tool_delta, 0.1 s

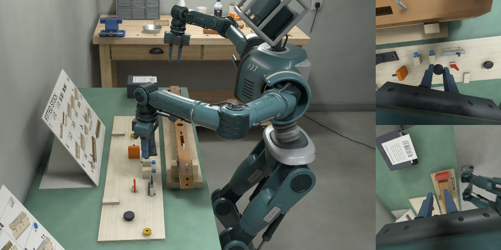R -41 651 1864, -10 99 -8, 99 11 8, 26. L -111 748 1225, -1 100 0, -25 -1 -97, 24. Base. Camera 1733, 1 47 88, 100 -3 0

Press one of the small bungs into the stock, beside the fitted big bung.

R500500500 L500446489501499516476 B500500500
